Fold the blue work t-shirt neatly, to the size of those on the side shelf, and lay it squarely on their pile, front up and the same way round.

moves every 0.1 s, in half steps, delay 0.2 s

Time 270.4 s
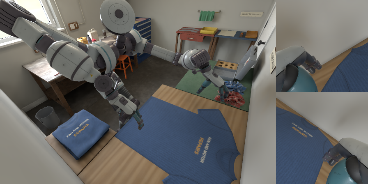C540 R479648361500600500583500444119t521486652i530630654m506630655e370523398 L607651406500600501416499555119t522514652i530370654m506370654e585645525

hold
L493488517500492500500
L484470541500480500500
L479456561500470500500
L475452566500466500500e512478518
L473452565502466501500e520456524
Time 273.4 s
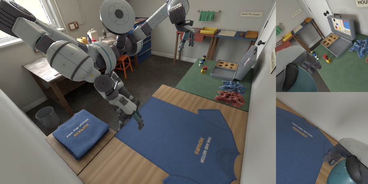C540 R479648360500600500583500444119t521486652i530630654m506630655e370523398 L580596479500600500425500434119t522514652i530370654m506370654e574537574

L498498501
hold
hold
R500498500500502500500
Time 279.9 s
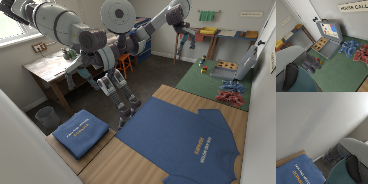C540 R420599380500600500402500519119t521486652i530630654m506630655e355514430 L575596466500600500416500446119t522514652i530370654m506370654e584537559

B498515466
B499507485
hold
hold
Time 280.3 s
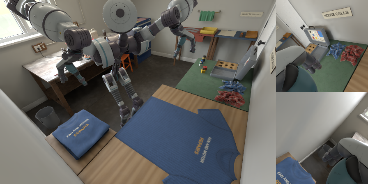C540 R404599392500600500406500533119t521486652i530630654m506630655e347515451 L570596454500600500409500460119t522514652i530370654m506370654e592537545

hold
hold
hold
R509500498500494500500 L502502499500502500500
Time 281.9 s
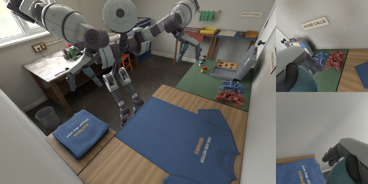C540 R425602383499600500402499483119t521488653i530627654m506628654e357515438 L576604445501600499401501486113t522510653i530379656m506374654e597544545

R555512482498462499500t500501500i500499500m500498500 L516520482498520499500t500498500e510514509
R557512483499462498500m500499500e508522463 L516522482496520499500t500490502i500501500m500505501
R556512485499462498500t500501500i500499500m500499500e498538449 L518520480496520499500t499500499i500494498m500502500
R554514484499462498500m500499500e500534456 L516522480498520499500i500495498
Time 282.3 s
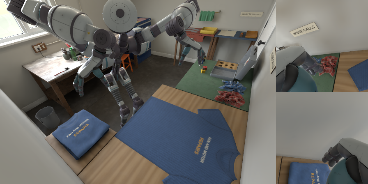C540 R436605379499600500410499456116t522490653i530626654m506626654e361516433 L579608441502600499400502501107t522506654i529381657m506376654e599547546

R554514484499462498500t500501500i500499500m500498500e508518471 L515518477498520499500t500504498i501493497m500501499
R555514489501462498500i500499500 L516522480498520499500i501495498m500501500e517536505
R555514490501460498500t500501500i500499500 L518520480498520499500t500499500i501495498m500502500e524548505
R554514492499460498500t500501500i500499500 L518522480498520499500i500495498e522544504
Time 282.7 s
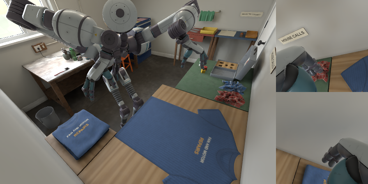C540 R448607375499600500426499433113t522491653i530625654m506625654e363521424 L582612436503600498401503515104t521505653i529382657m506378654e601551547

R554516492499462498500t500502500i500499500m500498500 L517520478496520499500t500494501i500494498m500502500
R552518492501462498500i500499500 L515520477497520497500t500484502i500499500m500505500
R552518494501462498500t500502500i500498500 L515522477499520498500t500499500i500493498m500502500
R552518498499462498500i500499500m500499500 L515522477498520499500i500496498
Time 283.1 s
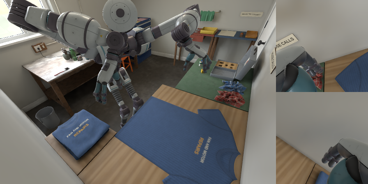C540 R459610373499600500447499415110t522493653i530623655m506624654e366523420 L586616432503600497404504529101t521503653i530382657m506380654e605559548

R552520500499462498500i500499500m500498500 L517522478498520499500t500506499i500501498m499500500
R552520500501462498500i500499500 L519522478498520499500t500499500i500497499m500502500
R549522501501462498500t499501500i500498500 L519522476499520498500t500489501i500499500m500505500e505514504
R549522503501460498500m500499500 L517522476499520498500t500499499i500495498m500501500
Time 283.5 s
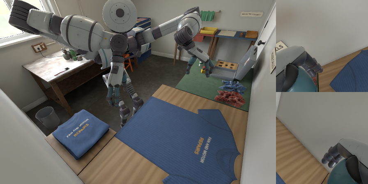C540 R470614372499600500472499404106t522495653i530621655m506622654e369525416 L589621427504600496410505543098t521501654i530381657m506383654e607563548

R548524505501460498500t500502500i500499500m500498500 L515522475499518498500t500501499i500501499m500501500
R548524507501462496500t500504500i500499500 L515522475499518498500i500504499m500499500
R547524509501462496500t500508501i500496501m500497500 L518522474499520498500t500501500i500503500m500501500
R545524511501462498500t500502500i500499500m500499500 L518524474499520498500i500504500
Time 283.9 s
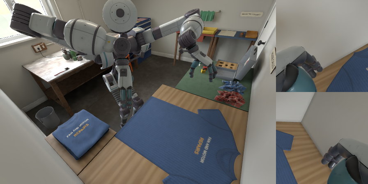C540 R480619373498600500500500400103t521496653i530619655m506620654e372528412 L593625422505600495417506555094t521497653i530379655m506386654e608566549

R542526512501462498500i500499500m500498500 L518524474499520498500t500499500i500503499m500502500
R541526516501462498500m500499500 L516524473499520498500i500503500e503512497
R539526517501462498500m500498500 L516524473499520498500t500498500i500504500m500502500
R536526519501462496500t500502500m500499500 L516522471499518496500t500494500m500502500
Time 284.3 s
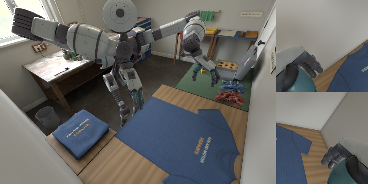C540 R490624375499600500527500404097t521500653i530617655m506618654e374532407 L596630416506600495426508566092t521498653i530385655m506386654e609570548

R536526520501462496500t500501500m500498500 L518524472499518496500t500499500i500501500
R533528522501462498500t500502500m500499500 L516524471499520496500
R533528524501460498500t500506500i500497500m500498500 L518526472499520496500t500501500i500501500m500501500
R530528527501460498500t500501500i500498500 L519524470499520496500t500497500i500501500e503512490
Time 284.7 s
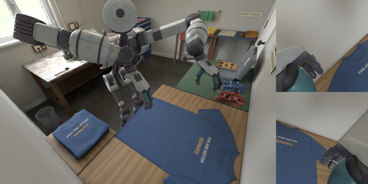C540 R498629378499600500552500414095t521501653i530617655m506616654e375536404 L600635410508600494436509576085t521494653i530388655m506389654e610573546

R525528528501462498500t500503500i500499500m500498500 L517524469499518496500t500493500i500503500m500502500e502512486
R523530529502462499500t500499500i500498500 L517524469499518496500t500499500i500502500e500510484
R520530533502462499500t500501500i500499500m500498500 L517526469499518496500t500498500m500502500
R517530534502462499500i500501500m500499500 L517526469499520496500t500502500i500502500
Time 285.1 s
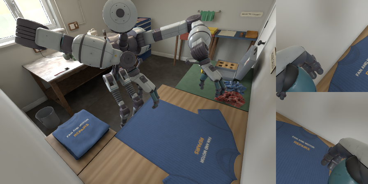C540 R505635384499600499574500432091t521504653i530615655m506614654e377540400 L604640404510599493447511584082t521492653i529389655m506390654e610576543

R516528538501462498500t500505500i500499500m500498500 L517526469500520494500t500501500i500501500m500501500
R514530539501462498500t500501500i500499500 L519526470500520494500t500499500
R511530541502462499500t500501500i500496500m500497500e505524483 L519524468500518494500t500499500i500501500m500502500
R507530543502462499500i500496500e505526483 L518526466499518496500t500498500m500501500
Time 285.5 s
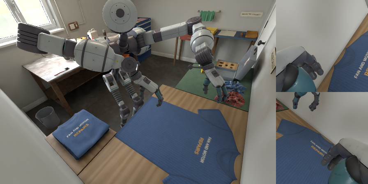C540 R509641391499600499589500455088t522505653i530615655m506613654e379543397 L607646397513599492460512591080t521492653i529391655m506391654e610579539

R504530545502462499500t500504500i500499500m500499500e506524485 L516526465499518496500t500494500i500504500m500502500
R502532546502462501500t500513500i500495500m500497500e508522486 L517528468500520494500t500499500i500502500
R501532548502462501500t500502500i500498500 L517526468500520494500t500497500i500502500m500502500
R500530550502460501500t500501500i500499500m500498500 L520524466500518494500t500502500
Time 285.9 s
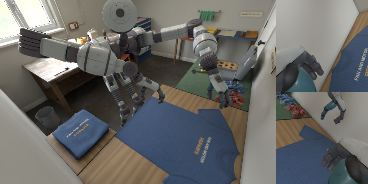C540 R511647400500600499598500481083t522507653i530611655m506610654e380547394 L611651390515598491473513596076t521489653i529393655m506393654e610582533

R499530549502460499500t500496500i501500500m500499500 L520526466500518494500t500501500m500502500e495512467
R496532551502462499500t500498500i500498500m500499500 L518528466500518494500t500501500i500501500
R494532552502462501500t500499500i500499500m500498500 L516526465500520494500t500499500
R491534554502462501500i500497500m500498500 L517532468502520494500t500498500
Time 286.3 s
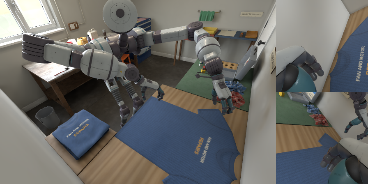C540 R511653410500600499600500509076t521512653i530608655m506608654e383553390 L615656383518598490487513598074t521489653i529394655m506395654e609586527

R493530554502462501500t500505500i500498500 L520526466500518494500t500493500i500504500m500502500
R491530556502462501500t500501500i500500499 L520526466500518494500t500499500i500502500
R490530557500462500500t500502500i500498500m500497500 L519526464500518494500t500496500i500503500m500502500
R488532559500462500500t500503500i500497500m500498500 L519528464500518494500t500501500i500501500
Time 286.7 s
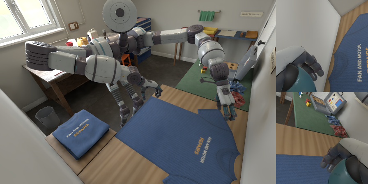C540 R510660421500600499593500536074t521511653i530606655m506606654e386560386 L618662376521597488502512599070t521486653i529396655m506396654e608590521

R488532559502462501500t500510499i500493500m500496499 L518528466500518494500m500502500
R488532559502462501500t500501500i500498500m500498500 L520528466500520494500t500501500m500501500
R488530557502462501500t500503500i500497500m500497500 L520526466500520494500i501501500m500501500e486538461
R490528551502466501500t500496500i500500501 L517524469501516496500
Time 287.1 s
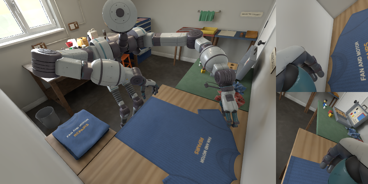C540 R508666433500600499580501560066t522517653i530602655m506603654e391567382 L622668369523596485516511598066t521485653i529398655m506398655e605598513

R491522541502472501500t500498500i500499500 L514518473501512496500t500499500i500501500m500501500
R493516531502480501500 L510514480499510496500t500497500i500502500
R494512523502486501500 L506510487499508496500t500499500i500501500
R496506513 L504506495
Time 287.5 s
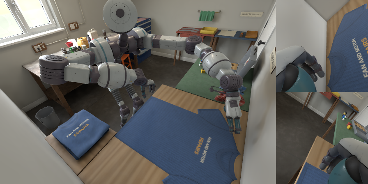C540 R506672443500600499563501577064t521516653i530600655m506600654e398574379 L625673362524596483528510596065t521485653i530399655m506399655e602606505

R498502506500498500500 Lt500501500
hold
hold
hold
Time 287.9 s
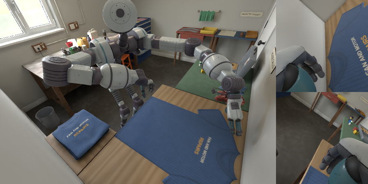C540 R505674447500600500558500581064t521516653i530600655m506600654e400575378 L626674360525595482531510594064t521484653i530400655m506399655e601608503

hold
hold
L502500499
hold
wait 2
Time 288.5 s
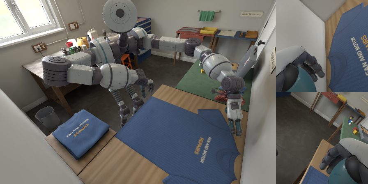C540 R505674447500600500558500581064t521516653i530600655m506600654e400575378 L626674360525595482531510594064t521484653i530400655m506399655e601608503

R500508500 L501508498
R500516500 L503516497502500501500
R499528498 L505528495
R499534496 L508536492501500502500
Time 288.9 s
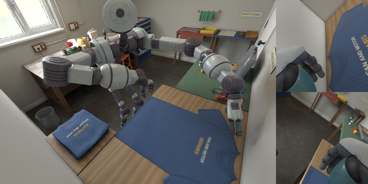C540 R505675447500600500558500581064t521516653i530600655m506600654e400576378 L627675360525595482531509594064t521484653i530400655m506399655e601609503

R499546498501500498500 L510546493503498503500
R498552499 L513552491506498502500e480526467
R496556499 L513556491e481528465
R497554497502500499500 L511554489504500501500e476532466
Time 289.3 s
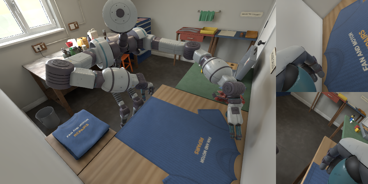C540 R505683446500600500558500581064t521516653i530600655m506600654e402579377 L628683359523596485531508595064t521484653i530400655m506399655e599614499

R499548498 L510550493504500501500
R499540498 L508540492504498501500
R498530499 L508528494
R498522499 L507520498
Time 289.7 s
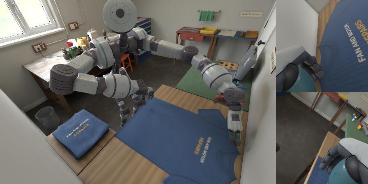C540 R505693446501600501558499581064t521516653i530600655m506600654e405585376 L630694357522597488531505595064t521484653i530400655m506399655e594620493

R500510500 L502510499500500500500
hold
hold
hold
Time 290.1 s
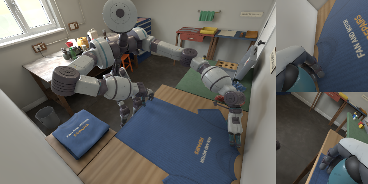C540 R504697446501600501558499581064t521516653i530600655m506600654e406587375 L631697356522597489530504595064t521484653i530400655m506399655e591624489

R500506500 L500504500
R500510500 L500508500
R500510500 L500508500
hold
hold
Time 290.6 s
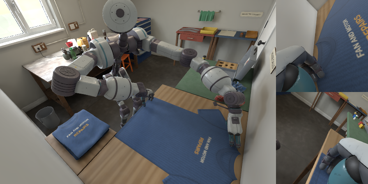C540 R504698446501600501558499581064t521516653i530600655m506600654e406588375 L631698356522597489530504595064t521484653i530400655m506399655e591624489

hold
R500504500 L502504501
R500506500 L502506501
R500506500
hold
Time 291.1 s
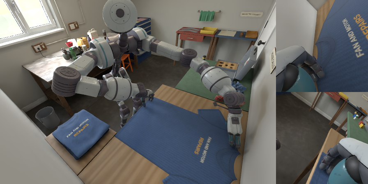C540 R504699446501600501558499581064t521516653i530600655m506600654e407588375 L631698356522597489530504595064t521484653i530400655m506399655e590624489

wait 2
R502504499
R502506499
hold
L502506499
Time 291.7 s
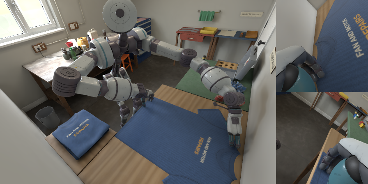C540 R504700446501600501558499581064t521516653i530600655m506600654e407589375 L631698356522597489530504595064t521484653i530400655m506399655e590624489

Ri500501500
hold
Rt500502500i500498500m499499500 Lt500498500i500502500m500502500
Rt500505500i500497500m500499500 Lt500496500i500503500
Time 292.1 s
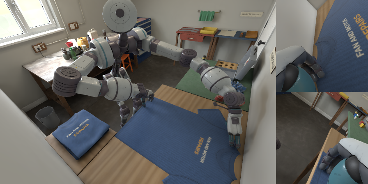C540 R504700446501600501558499581064t522515653i530600655m506600654e407588375 L631698356522597489530504595064t521484653i530400655m506399655e590624489

Rt501515498i500491499m500496499 Lt501486499i500509499m500505499
Rt501525497i500485498m500492499 Lt502476497i500515498m500507499
Rt502528494i500482497m500490498 Lt502471495i500517497m500510498
Rt501520496i500486498m500490499 Li500513498m500509499
Rt500507499i500493499m500493500 Lt500493499i500506500m500507500
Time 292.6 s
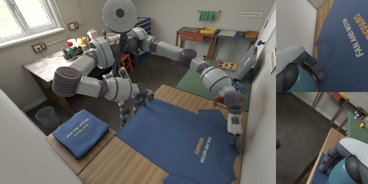C540 R505700446501600501558499581045t522528652i530591654m506596653e407589375 L632699356522597489530504595046t521473653i530409654m506405654e590624489

Rt499496502i500499501 Lt499503502m500505501
Rt499493503m500498501 Lt499507503i500500501
Rt499493502i500502501 Lt499506502i500499501m500501500
R500502500t500490502i500506501m500502501 Lt499509502i500495501m500497500
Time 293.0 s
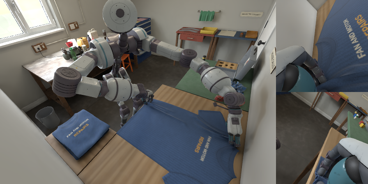C540 R505700446501600501558499581018t523545649i530579652m506586653e407589375 L631699356522597488530504595019t523456650i530420653m506415653e590625489

Rt500486502i500510502m500505501 Lt499513502i500491501m500494501
Rt500486502i500510502m500506501 L500504500t500514502i500490501m500494501
Rt500488502i500509501m500506501 Lt500513501i500492501
Rt500490501 Lt501511500i500494500
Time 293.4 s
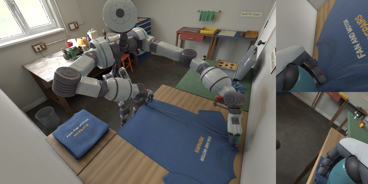C540 R505700446501600501558499581030t522535652i530584654m506587654e407589375 L631699356522597488530505595030t521465652i530416654m506413654e590625489

Rt500492501i500505500 Lt502509500i500496500
Rt500493501
Rt500500501i501500500m500499500 Lt502500501i500501500m500502500
Rt500503500i500496500m500496500 Lt501497501i500504500
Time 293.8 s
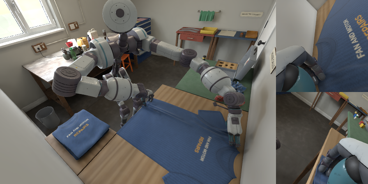C540 R505700446501600501558499581047t521525653i530592655m506592655e407588375 L631699356522597489530504595047t520476653i530407654m506409655e590625489

Lt501496501i500505500m500502500
Rt500505499i500498500m500499500 Lt501495500i500503500m500502500
Rt501515498i500493499m500497499 Lt502483497i500509498m500506498
Rt502523495i500488497m500494498 Lt503475494i500514497m500509498
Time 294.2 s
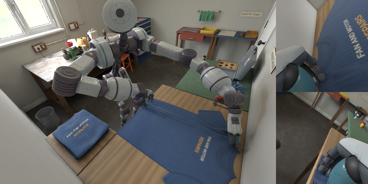C540 R504700446501600500558499581044t521525653i530590655m506589655e408588375 L631698356522597489530504595044t520475653i530410655m506411655e590624489

Rt502524494i500485497m500492498 Lt503477494i500514497m500509498
Rt502519494i500487497m500491498 Li500510498m500507499
Rt500507498i500494499m500495499 Lt500498501i500504500
Rt499497502i500500501m500498501 Lt499505503i500499501m500502501
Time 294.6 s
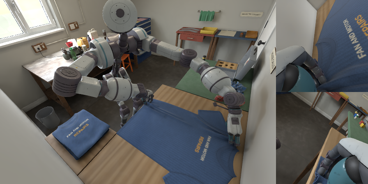C540 R505700446501600501558499581015t523546649i530579652m506583653e407589375 L631699356522597489530504595011t523453649i530422652m506420653e590625489

Rt499494503i500502501 Lt499507503m500500501
Rt499493503i500502501 Lt499507502i500497501m500499501
Rt500494503 Lt499510502i500495502m500496501
Rt500495502i500503502m500500501 Lt499511502i500494502m500495501
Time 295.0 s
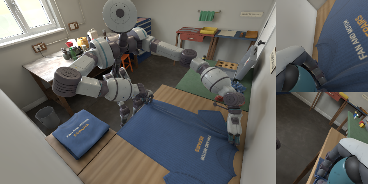C540 R505700446501600501558499581008t522549649i530575652m506579653e407589375 L631699356522597488530505595009t523453650i530425652m506423653e590625489

Rt500495502 Lt499510502i500494502
Lt500507502i500494502
Lt500501501i500498501m500501500
Rt500496501 Lt501497500i500501500m500501500
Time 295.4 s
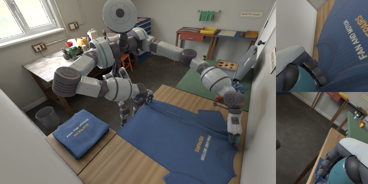C540 R505700446501600501558499581013t522544652i530578654m506578654e407589375 L631699356522597488530505595024t521464652i530420654m506419654e590625489

Rt500495501 Lt502488497i500508498m500503499
Rt500494501 Lt502481495i500512496m500505498
Rt500497501 Lt502480494i500513496m500506498
Rt500497501m500501501 Lt502480493i500514496m500507498
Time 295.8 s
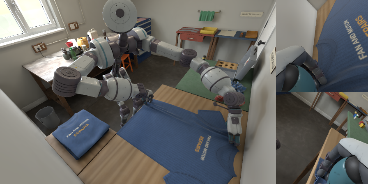C540 R505700446501600501558499581016t522542652i530578654m506578654e407589375 L631699356522597488530505595016t522458652i530423654m506421654e590625489

Rt500506499i500496499m500498500 Lt502484494i499512496m500506498
Rt501515495i500490497m500495498 Lm500505499
Rt502523492i499485495m500492497 Lt502484494i499513495m500504499
Rt503522491i499485495m500492497 Lt502482493i500515495m500505499
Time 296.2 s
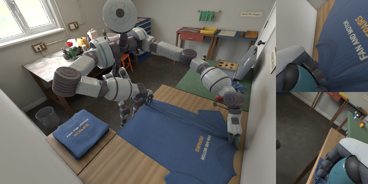C540 R505700446501600501558499581013t522544652i530576654m506578654e407589375 L631699356522597488530505595000t523448649i529428653m506428651e590625489

Rt503519492m500494498 Li500516495
Rt503520492i500486495m500494498 Lt502481492i500517494m500505499
Lt503480492i500518494
Rt503521491i500485494m501494498 Li500518493m501505498
Rt503522491i500484494m501494498 Lt502479491
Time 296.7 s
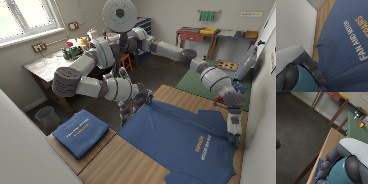C540 R504700446501600501558499581001t522551650i529572653m506572652e407589375 L631699356522597488530505595000t522448650i529428653m506431652e590625489

Lt502478491i499519493m501505499
Rm500494498
Ri499483494m500493498 L500504500m500505498
R498496499 L500498500t502477490i499520492m500506497
R498490501500498500500t503523490m500493497 L500492500
R499480502i500482493m500493497 L501480502501498498500
R499472502 L499470502499498498500
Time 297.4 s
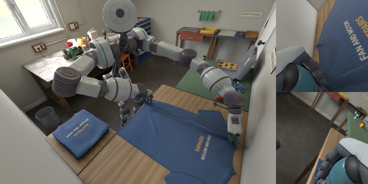C540 R504700446501600501558499581000t522551651i530572653m506571653e407589375 L631698356522597488530505595000t523448651i530428654m506432652e591625489

R499462504502500499500t503524490m501493497 L499460504499500498500e514470516
R500456506 L498456506499500498500e516466517
R501448504502500499500 L502446507497500497500e519462520
R503444505502500499500i498481493m500492497 L502444509497500497500
